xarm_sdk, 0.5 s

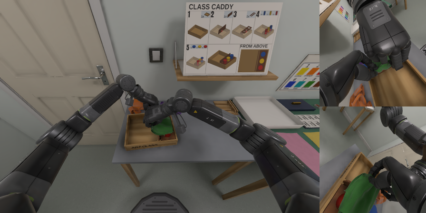R 433 37 157, 28 11 -95, -13 99 8, 0, tips 16 40 123, 23 56 124, 6 55 124, -10 43 56, -22 42 51. L 507 46 156, 0 2 -100, -13 99 2, 0, tips 15 -36 126, 25 -50 126, 6 -52 126, -10 -43 56, -22 -41 51. Base. Head 0 42. Camera 95 0 611, 72 0 -70, 0 -100 0
right.set_servo_cartesian([433.0, 36.8, 157.2, 175.4, 16.8, -173.6])
right.set_gripper_position(4)
right.move_thumb(15.8, 40.4, 122.7)
right.move_index(22.9, 56.4, 124.4)
right.move_middle(6.4, 55.3, 124.0)
right.move_ring(-9.7, 42.6, 55.7)
right.move_little(-22.0, 42.1, 51.1)
left.set_servo_cartesian([507.0, 45.9, 156.4, 178.6, 0.1, -172.6])
left.set_gripper_position(0)
left.move_thumb(14.9, -36.3, 125.5)
left.move_index(24.8, -49.7, 125.6)
left.move_middle(6.3, -52.0, 125.9)
left.move_ring(-10.1, -43.2, 55.8)
left.move_little(-21.9, -41.4, 50.8)
base.move(0.0, 0.0, 0.0)
head.move(-0.1, 42.0)

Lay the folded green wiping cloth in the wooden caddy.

right.set_servo_cartesian([438.7, 64.9, 139.2, 173.8, 17.3, -174.0])
right.move_thumb(15.9, 44.8, 121.5)
right.move_index(22.4, 53.2, 123.3)
right.move_middle(6.0, 54.2, 122.8)
right.move_ring(-9.8, 42.8, 55.5)
right.move_little(-21.7, 42.1, 51.1)
left.set_servo_cartesian([512.9, 74.2, 139.1, 177.3, 0.2, -172.6])
left.move_thumb(16.0, -51.8, 120.7)
left.move_index(22.4, -43.0, 123.4)
left.move_middle(5.7, -45.9, 123.0)
left.move_ring(-10.2, -43.4, 55.7)
left.move_little(-21.5, -41.4, 50.8)
